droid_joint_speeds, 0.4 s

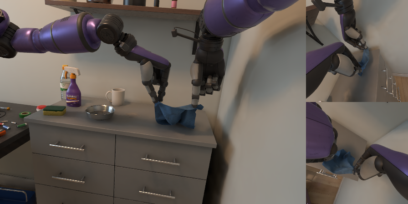R joints 72 -6 -86 52 62 -64 27, 817 168 318, -22 -15 -96, 80 54 -27, 0, tips 27 73 215, 29 96 218, 12 79 109, -18 75 98, -39 73 89. L joints 19 43 -40 122 13 -65 44, 695 279 325, 20 -4 -98, -96 18 -20, 0, tips 26 -70 219, 29 -91 220, 11 -79 109, -18 -75 98, -39 -73 89. Torso joints 728. Camera 152 -371 553, 60 75 -29, 79 -60 8

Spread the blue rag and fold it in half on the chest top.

[0.18, -0.11, 0.10, -0.12, 0.30, -0.61, -0.11, 1.00, 0.000, 0.000, 0.000, 0.000, 0.000, 0.000, 0.000, 0.000, 0.000, 0.000, 0.000, 0.000, 0.000, 0.000, 0.000, -0.16, 0.11, 0.10, 0.48, -0.20, -0.17, 0.17, 1.00, 0.000, 0.000, 0.000, 0.000, 0.000, 0.000, 0.000, 0.000, 0.000, 0.000, 0.000, 0.000, 0.000, 0.000, 0.000, -0.001]
